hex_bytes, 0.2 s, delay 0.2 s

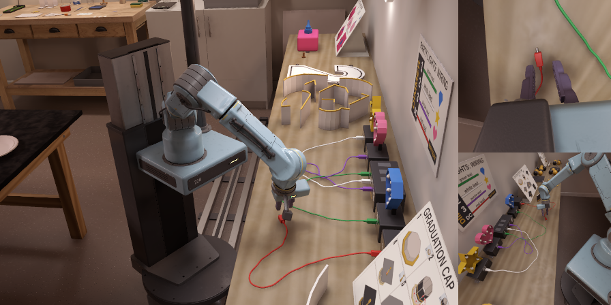R 100 826 1153, -9 94 33, 97 0 25, 27. Base. Camera 888, -3 48 88, 100 7 0

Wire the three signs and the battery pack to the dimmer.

800800800800800800A10800800800
